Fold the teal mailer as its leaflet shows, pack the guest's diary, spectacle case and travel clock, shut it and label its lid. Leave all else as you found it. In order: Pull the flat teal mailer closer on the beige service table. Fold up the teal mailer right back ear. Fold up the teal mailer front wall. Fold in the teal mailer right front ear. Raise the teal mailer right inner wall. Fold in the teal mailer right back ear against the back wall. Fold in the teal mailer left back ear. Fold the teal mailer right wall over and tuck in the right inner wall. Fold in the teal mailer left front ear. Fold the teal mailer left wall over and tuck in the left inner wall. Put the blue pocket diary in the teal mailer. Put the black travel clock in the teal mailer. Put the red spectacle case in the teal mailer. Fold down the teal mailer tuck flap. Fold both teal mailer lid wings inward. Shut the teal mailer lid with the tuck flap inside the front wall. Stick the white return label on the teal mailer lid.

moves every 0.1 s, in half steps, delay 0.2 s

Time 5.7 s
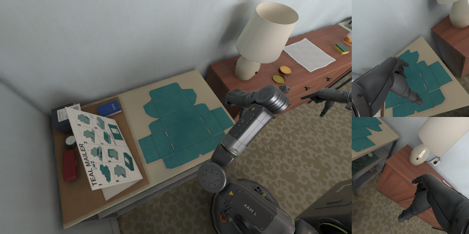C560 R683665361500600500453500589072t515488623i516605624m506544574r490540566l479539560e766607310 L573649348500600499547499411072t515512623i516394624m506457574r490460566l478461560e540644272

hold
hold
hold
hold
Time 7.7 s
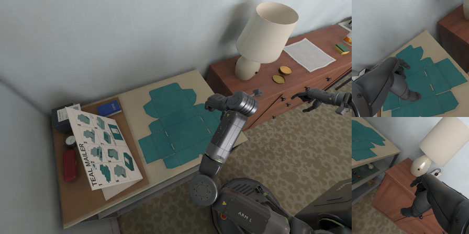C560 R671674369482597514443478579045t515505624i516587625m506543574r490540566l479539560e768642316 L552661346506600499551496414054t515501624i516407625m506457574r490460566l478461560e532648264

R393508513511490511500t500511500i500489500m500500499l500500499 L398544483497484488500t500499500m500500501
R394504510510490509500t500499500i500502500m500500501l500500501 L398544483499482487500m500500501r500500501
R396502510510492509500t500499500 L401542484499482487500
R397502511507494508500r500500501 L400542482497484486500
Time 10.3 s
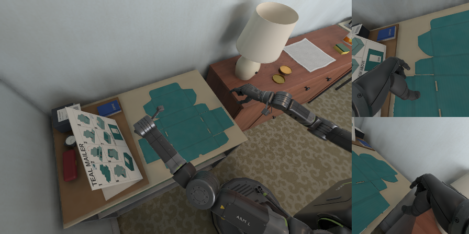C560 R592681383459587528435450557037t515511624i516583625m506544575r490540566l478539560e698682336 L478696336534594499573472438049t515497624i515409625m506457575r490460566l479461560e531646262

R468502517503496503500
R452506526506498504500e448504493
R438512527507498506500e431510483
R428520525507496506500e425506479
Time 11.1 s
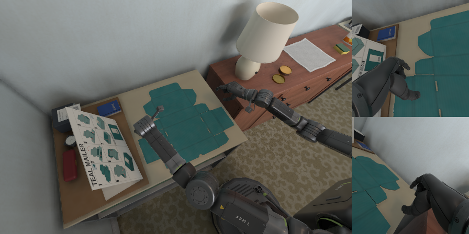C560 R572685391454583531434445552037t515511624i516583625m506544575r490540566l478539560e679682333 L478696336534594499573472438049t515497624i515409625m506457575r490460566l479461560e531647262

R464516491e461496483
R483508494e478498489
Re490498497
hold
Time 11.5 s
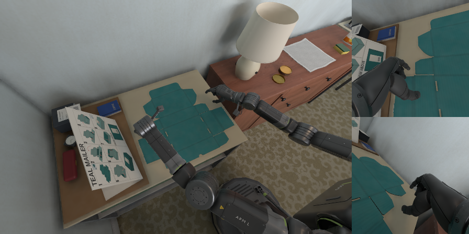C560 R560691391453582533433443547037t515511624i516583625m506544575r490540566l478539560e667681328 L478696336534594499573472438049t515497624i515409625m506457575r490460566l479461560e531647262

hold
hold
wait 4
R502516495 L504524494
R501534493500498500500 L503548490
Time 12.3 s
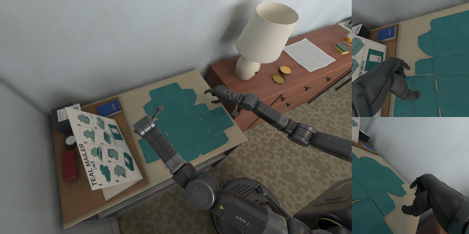C560 R559691391453582533433443547037t515511624i516583625m506544575r490540566l478539560e667681328 L478696336534594499573472438049t515497624i515409625m506457575r490460566l479461560e531647262

R501542491 L501548491
R501538493e506504500 L503530497
R502534495e505500502 L506514498
R504526499
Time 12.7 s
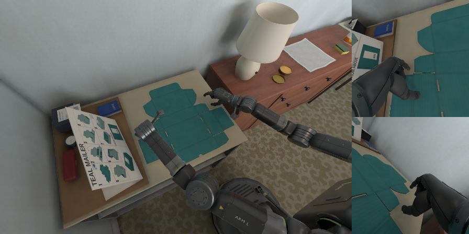C560 R559697390453582532433443547037t515511624i516583625m506544575r490540566l478539560e667683326 L477703335534594498573472438049t515497624i515409625m506457575r490460566l479461560e531650262

R500516500
R500512500t500498500 Li501499501
Rt500495500
Ri499500500
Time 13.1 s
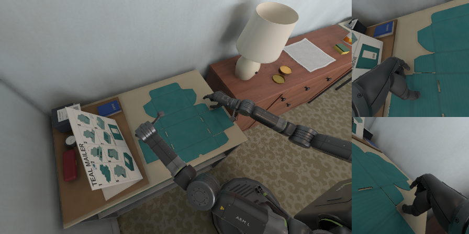C560 R559702389453582533433442547034t515514624i516583625m506544575r490540566l478539560e668683326 L477704335533594500574474438049t515497624i514410625m506457575r490460566l479461560e532650262

R502508499t500494501
R504504494t500493501 L509506490i502497500
R511502485t501492501 L513502480
R521500461500496500500t501490500 L525502460
R533502442500490500500t501489500 L536504440i500501500
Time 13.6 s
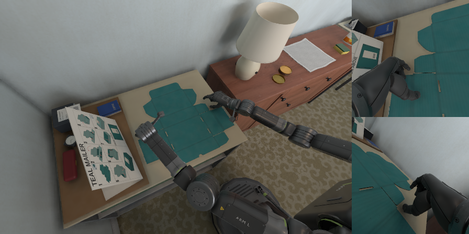C560 R559702388453582532433443547032t514516624i515583625m506544575r490540566l478539560e668684326 L477704334533594500574474438049t515497624i515409626m506457575r490460566l479461560e531651260

R536502434500488500500t501489500 L539504430i499503500
R537504436500488500500t502489500 L540502432i498505500e483516410
R535504436500486500500t502489500 L538502435i498505500
R535506436499484498500 L537502437i498505500
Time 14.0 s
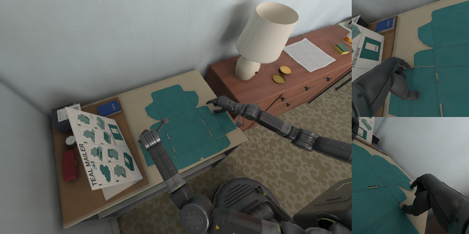C560 R565702378451582530430442543035t514513624i515583625m506544575r490540566l478539560e677690323 L483704324533594500574474438051t515497624i517405625m506457575r490460566l479461560e526659242

R535506438497486499500 L535502438
R535506436497486499500t502490500 L537502437i499504500
R535506436499486498500 L537502437
R535506436500484500500t502490500 L535502438
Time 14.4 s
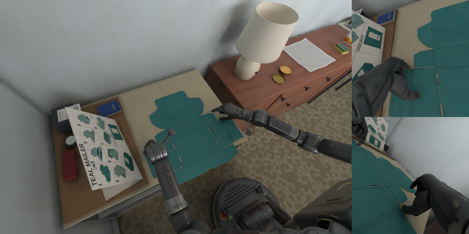C560 R571702365448582525426442535036t514512624i515583625m506544575r490540566l478539560e687695322 L490704311533594500574474438049t515497624i515409625m506457575r490460566l479461560e524660224

R528506452500488500500 L527502455
R514508477t503490499 L516502476
hold
hold
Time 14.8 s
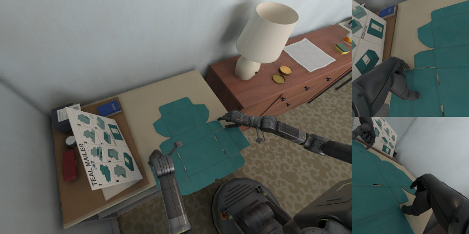C560 R578702353446582520423442528037t515511625i515583625m506544575r490540566l478539560e696697320 L497704300533594500574474438049t515497624i515410625m506457575r490460566l479461560e524657210

R502506499t503490500 L502498499i500501501
R502500510500498506500 L501480502i500500501
R500496522503494512500 L507464506500502500500
R499494524504492516500 L542468507505510507500i500499500
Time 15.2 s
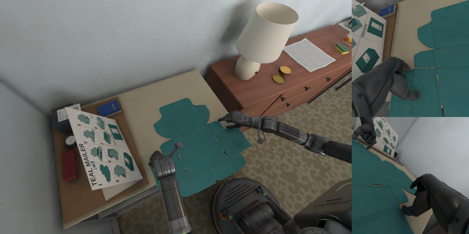C560 R578702352446582520423442527038t515510624i515583625m506544575r490540566l478539560e697697321 L497704299534594499574473438048t515497624i515411625m506457575r490460566l479461560e523656209

R497496525506490519500t497496500 L581486504508520514500
R499496520507488523500t496499500 L600496503510524515500i500499500
R500498515507486523500t495500500 L602496502512526514500
R502500510504490516500t496502500 L600496503512526514500
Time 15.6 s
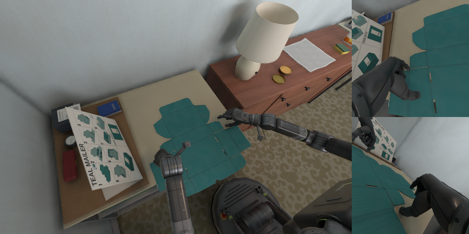C560 R577700356436575518428434522044t519504624i515583625m506544575r490540566l478539560e700693325 L505699300529596499570479432049t515497624i515410626m506457575r490460566l479461560e523654206

R502500506502498506500t497502500 L598498503510526513500
Rt497503500 L600498503510526513500
L597502504512524513500e502502499
Rt499503500 L577518510507516508500e504522509
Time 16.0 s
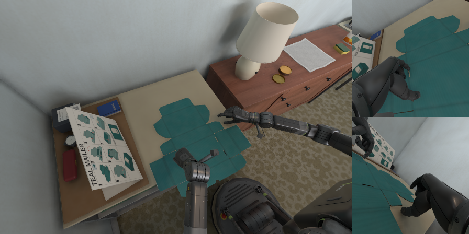C560 R576700359428567516435426515042t515506624i515583625m506544575r490540566l478539560e703688331 L526699301518598503557492418049t515497624i515410626m506457575r490460566l479461560e524652200

Rt501503500 L551532514
Rt502502500 L526540511
R500498500501498502500 L508536503503500501500
R497498499501492504500 L503518497513500506500
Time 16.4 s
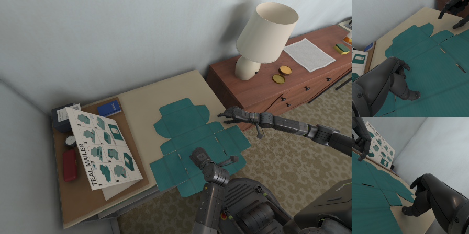C560 R576700359428567517435426515039t513509624i515583625m506544575r490540566l478539560e703688331 L543703303512599507547500412049t515497624i515410626m506457575r490460566l479461560e525657202

R500500504500490506500 L503512492522498511500t500498500i501498499
R501500508500494504500 L503512492527498513500t500493500i501504500m500500498r500500499l500500499
L503512492527500513500t500487500i501509500m500500497r500500497l500500497
L502512495516500508500t500489501m500500497l501500497
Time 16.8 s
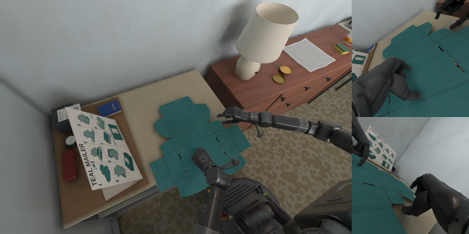C560 R575699359425565514436424512038t515510624i515583625m506544575r490540566l478539560e703683335 L544706303508598516547510412050t515498624i515410626m506457575r490460566l479461560e526658199

Lt500492501i500506501m500500497r500500497
Lt500495500i500502500m500500497r500500497l501500497
L497512503500500500500t500496500i500501500m500500497
Lt500497500i500499500r500499498l500499499
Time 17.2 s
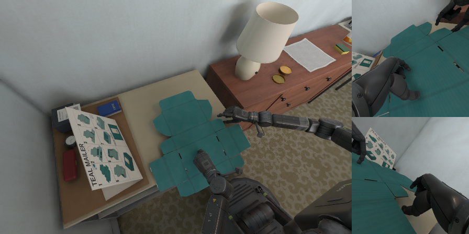C560 R576699359425565513436424511038t515510624i515583625m506544575r490540566l478539560e703681337 L544706302502596528546524414046t515496624i515413626m506456571r490460563l479461557e527656194

Lt500498501
Li500498500m500500501r500499501l500499501
Lm500500502l500500502
R500502504 Lt500499500i500497500r500500502
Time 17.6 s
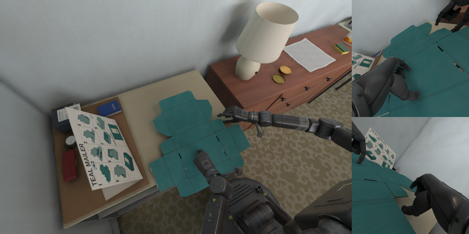C560 R576699359425565513436424511038t515510624i515583625m506544575r490540566l478539560e703681337 L544706303502596528546524414047t515497624i515414626m506456569r490460561l479460555e527656194

R496502506 Lm500500502r500500502
Lm500500502
Ll500500501
Lr500500501
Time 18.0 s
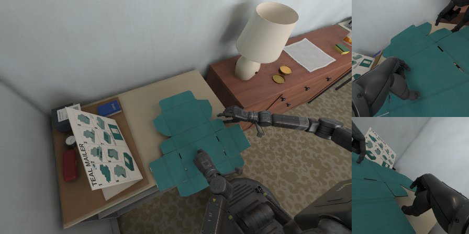C560 R575700359425565513436424511038t515510624i515583625m506544575r490540566l478539560e703681337 L544706303502596528546524414047t515497624i515414626m506457571r490460563l479460557e527655194

hold
R497500499 Lm500500501
R485500495
R472500490
R467500487
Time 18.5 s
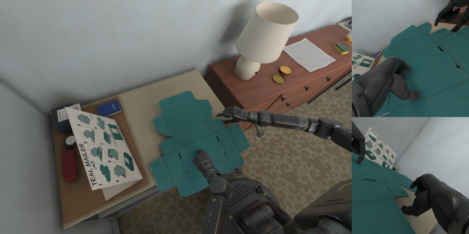C560 R575700359425565513436424511038t515510624i515583625m506544575r490540566l478539560e702681337 L544706303502596528546524414047t515497624i515414626m506457573r490460564l478460558e527655194

R473494487
R484472487
R489450483502500499500
R482442473507502495500
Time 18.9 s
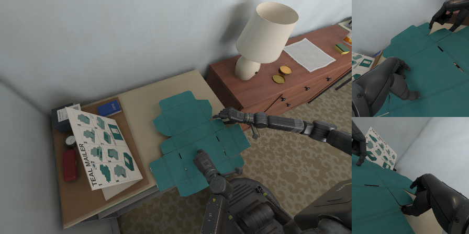C560 R568698356425565513436424511038t515510624i515583625m506544575r490540566l478539560e697684334 L544706303502596528546524414047t515497624i515414626m506457573r490460564l478460558e527655194

R469450465513504488500 L497514503496500500500
R448470467518500480500t501502500 L496514506486500493500
R432492471518494475500 L494514507478498489500
R428516475516486474500 L494514507477498490500
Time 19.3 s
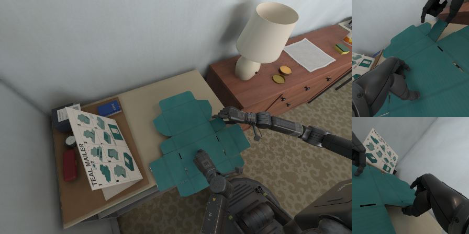C560 R564688350429568519432427507039t514509624i515583625m506544575r490540566l478539560e691689329 L544706303503597526546522414047t515496624i515413626m506457573r490460564l478460558e527656194

R430534476512480476500t502503500 L496514506479500491500
R439546477511482478500 L497514503487500494500
R454546482510486483500 L500514500494500496500
R476526488
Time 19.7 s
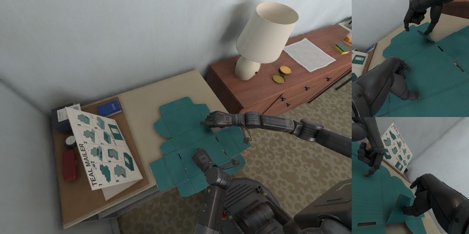C560 R549693344441578520419442491038t514510624i515583625m506544575r490540566l478539560e675680333 L544706303510599511547505412047t515497624i515413626m506457573r490460564l478460558e526658200

R495506498501498497500t502502500
R503500501 L502512499
Rt501500500
hold
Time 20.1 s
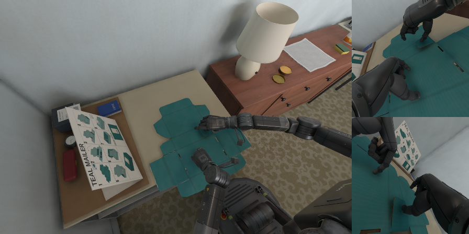C560 R544698342445581520417447484036t515512624i515583625m506544575r490540566l478539560e668674334 L544706303511599510547504412047t515497624i515413626m506457573r490460564l478460558e526658201

R509490505499498496500t500498500
R528470517500494489500
R551460518503492486500 L500504500
R570476502506494487500 L500482500
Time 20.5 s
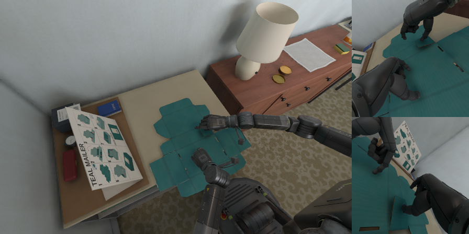C560 R545696343447582519416449484036t516512624i515583625m506544575r490540566l478539560e669673335 L544706303511599510547504412047t515497624i515413626m506457573r490460564l478460558e526658201

R576492474508498493500t499499500 L498468501500506504500
R570494439507498497500 L494472502501526508500t500501500i500498500m500500501r500500502l500500501
R559494411506496498500 L491488504501542513500
R548500399506496500500 L486496503501546513500m500500501
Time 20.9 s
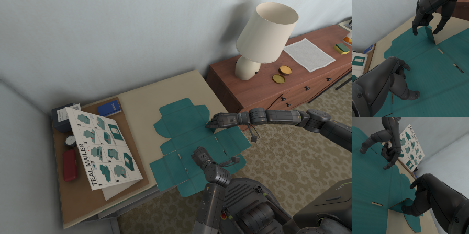C560 R560692341452585522413457479037t516511624i515583625m506544575r490540566l478539560e680670341 L543702304510599509543504410047t515496624i515411626m506457573r490460564l478460558e525657202

R541506397507498501500 L487498505501546513500l501501501
R535508395506498504500 L488496507501548513500
R533508396506496504500 L490496506499548513500
R533510396508496503500 L487496505502548514500
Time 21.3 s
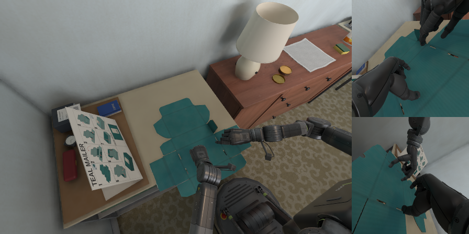C560 R570693319451584525413457474037t515511624i515583625m506544575r490540566l478539560e687680337 L540702305503600507509506401049t515497624i515410626m506457574r490460566l479461559e524653201

R533510394508496503500 L489498504501548513500
R531510395507498501500 L489498504499546513500
R528516403507498506500e499544444 L490498506500548515500
R516530418503498514500 L487498505502548514500
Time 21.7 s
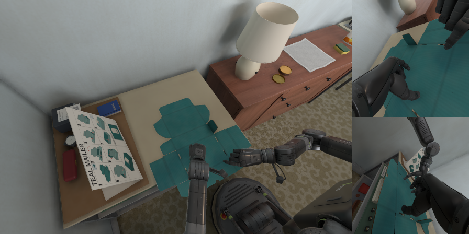C560 R577695296448581528415456470037t515511624i515583625m506544575r490540566l478539560e688691326 L537702306496600507473506404049t515497624i515410626m506457574r490460566l479461560e524652202

R505544438500498522500 L487498505501548513500
R494558453497500529500 L487498505499548513500
R491558467497500529500 L489498504499548513500
R495536483499500518500 L489498504500548515500
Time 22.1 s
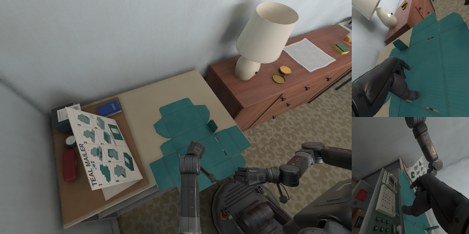C560 R578702280439574529421447468037t515511624i515583625m506544575r490540566l478539560e691702312 L533701307489599510440502420049t515497624i515410626m506457574r490460566l479461560e523654207

L494500507501540513500
L508510510500522506500
L517518510
L511522506
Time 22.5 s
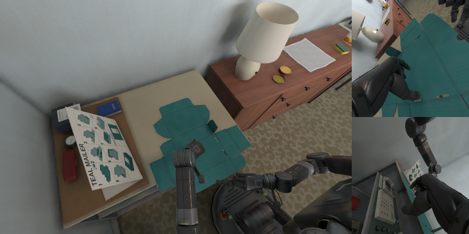C560 R577708276431567528427438469037t515511624i515583625m506544575r490540566l478539560e699708300 L531702309484598515419495442049t515497624i515410626m506457574r490460566l479461560e523657214

L505524502
L502524499
L502526499
R501500502
